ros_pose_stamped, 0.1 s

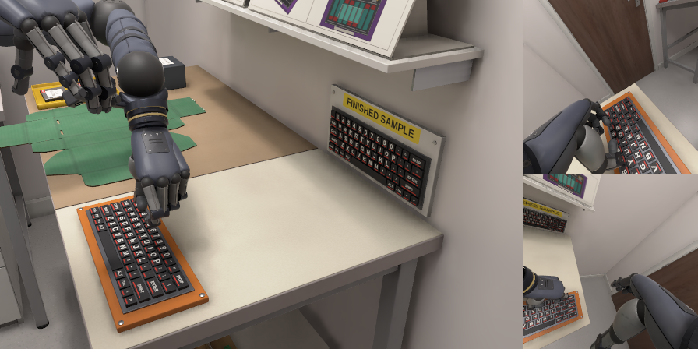R 516 34 313, 0 0 -100, 100 0 0, 96, tips 15 -12 123, 21 106 124, 4 106 125, -13 107 122, -28 104 102. L 525 146 75, -9 -11 -99, -73 68 -1, 15, tips 17 -26 106, 17 -68 107, 6 -44 74, -10 -40 66, -21 -39 60. Base. Camera 891 -382 485, -29 83 -47, 95 32 0
right_pose: {position: {x: 0.5165, y: 0.0344, z: 0.3129}, orientation: {x: -0.707, y: -0.707, z: 0.000, w: 0.000}}
right_gripper: {position: 0.0960}
right_thumb: {thumb_x: 0.0149, thumb_y: -0.0120, thumb_z: 0.1231}
right_index: {index_x: 0.0211, index_y: 0.1056, index_z: 0.1242}
right_middle: {middle_x: 0.0039, middle_y: 0.1063, middle_z: 0.1253}
right_ring: {ring_x: -0.0125, ring_y: 0.1067, ring_z: 0.1216}
right_little: {little_x: -0.0281, little_y: 0.1044, little_z: 0.1022}
left_pose: {position: {x: 0.5255, y: 0.1464, z: 0.0750}, orientation: {x: 0.398, y: -0.915, z: 0.031, w: 0.063}}
left_gripper: {position: 0.0152}
left_thumb: {thumb_x: 0.0172, thumb_y: -0.0258, thumb_z: 0.1063}
left_index: {index_x: 0.0172, index_y: -0.0681, index_z: 0.1073}
left_middle: {middle_x: 0.0064, middle_y: -0.0439, middle_z: 0.0739}
left_ring: {ring_x: -0.0095, ring_y: -0.0403, ring_z: 0.0656}
left_little: {little_x: -0.0209, little_y: -0.0387, little_z: 0.0597}
base: {forward: 0.0000, left: 0.0000, turn_left: 0.000}

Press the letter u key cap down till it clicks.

finished: true
